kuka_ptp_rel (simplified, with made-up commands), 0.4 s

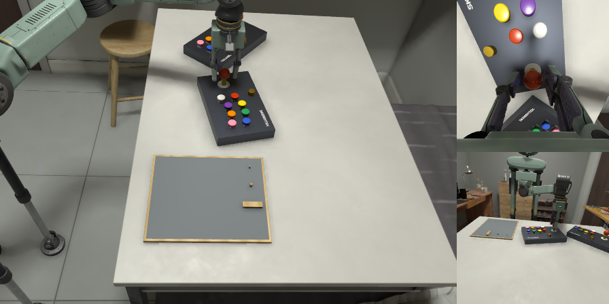R joints -57 101 82 77 81 100 73, 790 181 83, 0 0 -100, -100 7 0, 44. Torso joints 574. Camera 649 -707 789, 13 64 -76, 99 -11 7

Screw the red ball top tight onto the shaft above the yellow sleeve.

PTP_REL {A1 -0.16, A2 1.69, A3 2.12, A4 -0.02, A5 -2.13, A6 -1.72, A7 -45.90}
